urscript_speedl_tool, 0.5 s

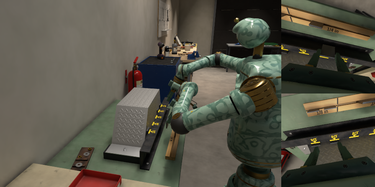R 186 479 1392, -42 90 8, -17 1 -98, 60. L 163 524 1150, -45 88 12, -25 0 -97, 47. Base. Camera 667, 0 31 95, 100 0 0

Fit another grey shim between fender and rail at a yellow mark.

speedl(in_tool([0.006, -0.007, -0.016, 0.01, 0.01, -0.02]), a=5) # right
rq_move(115) # right
speedl(in_tool([-0.147, -0.012, 0.053, 0.00, -0.03, 0.00]), a=5) # left
rq_move(169) # left
set_base([0.000, 0.000, 0.000])
